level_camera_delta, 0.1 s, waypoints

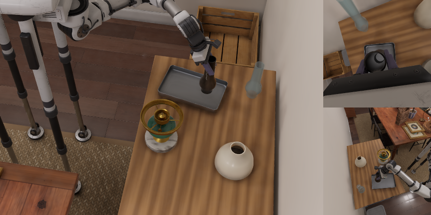R 232 1412 1272, 47 87 -13, -26 -1 -97, 41. Camera 1595, 2 80 60, 100 -2 0

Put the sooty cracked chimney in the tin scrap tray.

R496518502500500500493
